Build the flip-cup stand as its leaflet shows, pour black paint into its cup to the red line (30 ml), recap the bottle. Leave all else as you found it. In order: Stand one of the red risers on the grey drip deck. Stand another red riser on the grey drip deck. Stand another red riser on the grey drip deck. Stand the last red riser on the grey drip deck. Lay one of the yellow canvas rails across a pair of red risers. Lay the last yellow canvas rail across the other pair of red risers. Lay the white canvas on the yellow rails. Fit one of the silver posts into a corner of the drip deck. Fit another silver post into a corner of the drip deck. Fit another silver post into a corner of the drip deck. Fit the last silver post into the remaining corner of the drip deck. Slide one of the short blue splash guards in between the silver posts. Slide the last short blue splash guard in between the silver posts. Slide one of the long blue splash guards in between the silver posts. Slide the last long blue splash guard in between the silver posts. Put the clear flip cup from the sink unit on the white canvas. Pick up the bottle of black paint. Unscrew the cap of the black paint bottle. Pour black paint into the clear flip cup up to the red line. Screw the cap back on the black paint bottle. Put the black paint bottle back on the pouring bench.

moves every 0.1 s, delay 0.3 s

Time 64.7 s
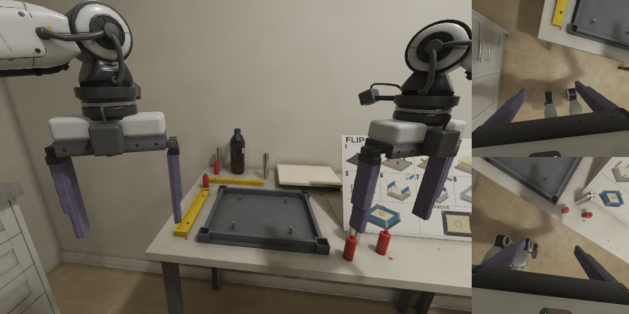C519 R565555327500600500597500525128e611500268 L457553320500600500597500525128e412499261 E485519

hold
R500498500 L500498500
R500494500e500494500 L500494500e500494500
R500487500e500487500 L500487500e500487500
R500482500e500482500 L500482500e500481500
R500477500e499479500 L500477500e501479500
R500474500e499477500 L500474500e501478500
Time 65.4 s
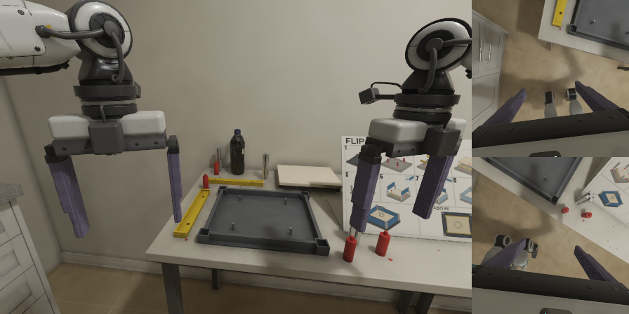C519 R565555327500600500597500525128e611500268 L457552320500600500597500525128e412500261 E485519

R500475500e499477500 L500475500e501478500
R500479500e500479500 L500479500e500479500
R500480500e500480500 L500480500e500480500
R500482500e500480500 L500481500e500480500
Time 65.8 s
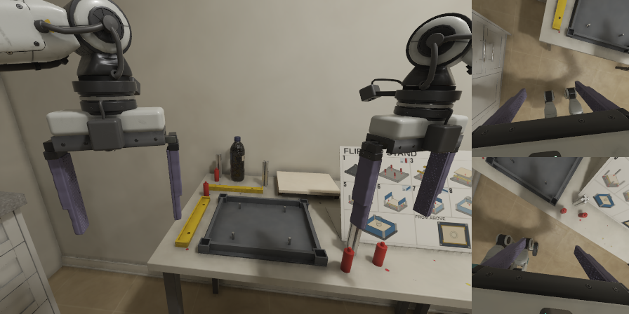C519 R565553327500600500597500525128e611500268 L457551320500600500597500525128e413500261 E485519

R500481500e500480500 L500481500e500480500
R500480500e500480500 L500480500e500480500
R500480500e500480500 L500480500e500480500
R500480500e500480500 L500481500e500480500
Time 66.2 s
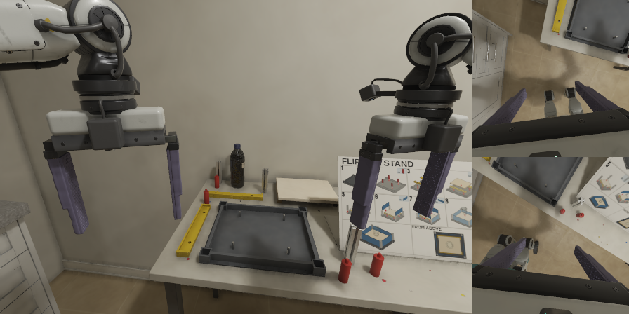C519 R565554327500600500597500525128e611500268 L457551320500600500597500525128e413500261 E485519

R500481500e500481500 L500482500e499480500
R500480500e500480500 L500480500e500480500
R500480500e500480500 L500479500e500480500
R500480500e500480500 L500480500e500480500
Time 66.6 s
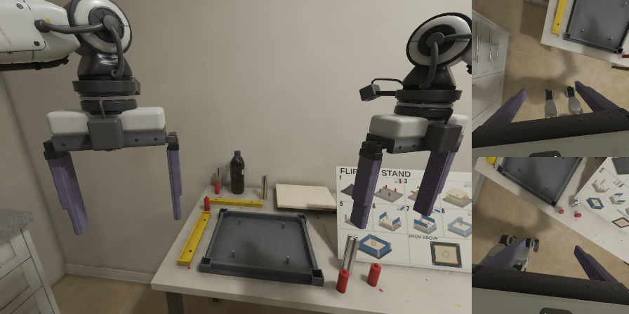C519 R565553327500600500597500525128e611500268 L457551320500600500597500525128e413500261 E485519

R500483500e501481500 L500483500e499481500
R500489500e502484501 L500488500e498483501
R500495500
R500499500
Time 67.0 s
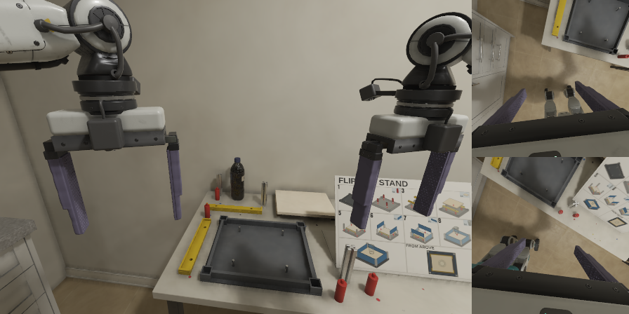C519 R565553327500600500597500525128e611500268 L457551320500600500597500525128e413499261 E485519

hold
hold
hold
L500499500
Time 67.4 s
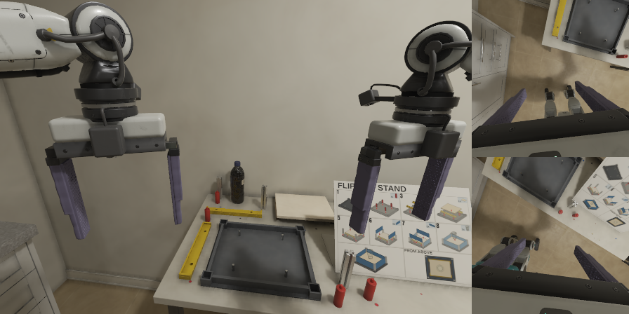C519 R565556327500600500597500525128e611500269 L457553320500600500597500525128e412499261 E485519

hold
R501499500500501501500
R502498500501502502500
R504496500501503502500
R505495500501504503500
R505495500502506504500e507503491
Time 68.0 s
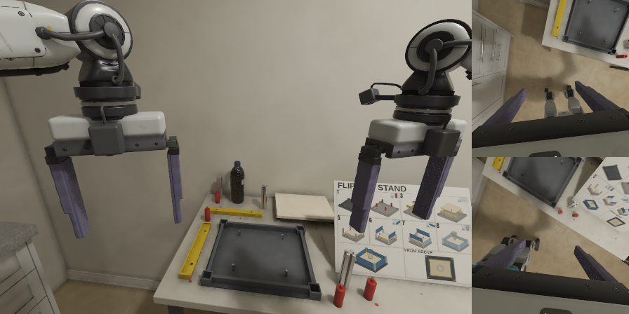C519 R565555327499600500597501524128e611500268 L457552320500600500597500525128e412499261 E485519

R506494499502507505500e509503489
R506492499502507506500e510505488
R507492500503508507500e512509488
R508492500503509508500e513511487
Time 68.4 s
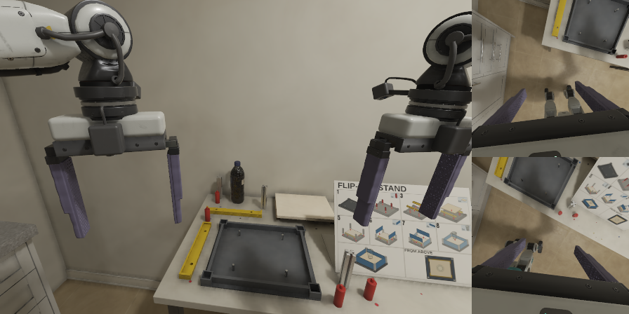C519 R567553327495600503598505518128e614501266 L457552320500600500597500525128e412499261 E485519

R507492499502509509500e513513487
R506492499502509511500e513515487
R506491499502509512500e514517487
R505491499502509512500e514519489
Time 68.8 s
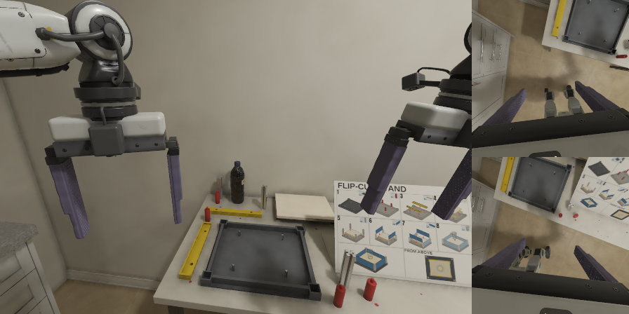C519 R570550326484598508599515506128e619505260 L457553320500600500597500525128e412499261 E485519

R502492499502509513500e513521490
R500492500501509514500e512524492
R498490500500508515500e511526494
R496489500500507516500e509526497
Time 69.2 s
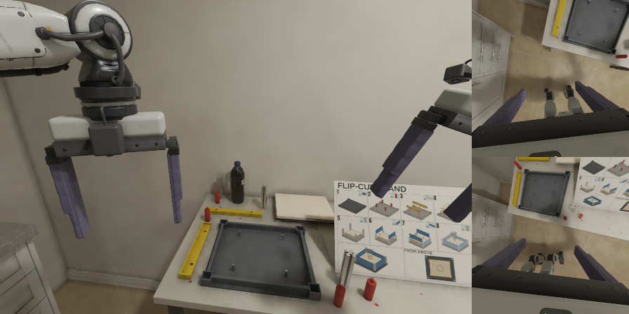C519 R573546326469594515594533494128e625513255 L457553320500600500597500525128e412499261 E485519

R493489501500506517500e508527499
R489488501499505517500e506528504
R486487501499503517500e504529508
R483486501499501517500e502528511
